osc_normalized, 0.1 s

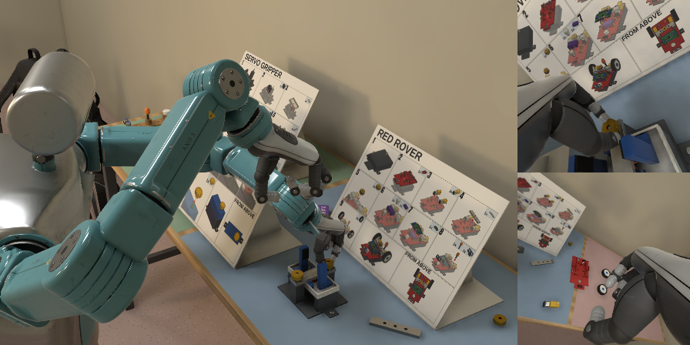R 520 -249 423, 0 0 -100, 100 0 0, 19, tips 17 23 106, 17 71 107, 6 43 74. L 658 58 78, 0 0 -100, -79 -61 0, 8, tips 15 -31 124, 15 -63 125, 6 -43 67. Base. Camera 371 -1068 928, 11 87 -48, 99 -13 -2

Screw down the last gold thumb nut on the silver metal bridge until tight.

[0.000, 0.000, 0.000, 0.000, 0.000, 0.000, 0.60, 0.000, 0.000, 0.000, 0.000, 0.000, 0.000, 0.000, 0.000, 0.000, 0.000, 0.000, 0.000, 0.000, 0.000, -0.149, 1.00, 0.001, -0.002, -0.006, 0.004, 0.002, -0.007, 0.000, 0.000, -0.006, 0.000, 0.000, 0.000]
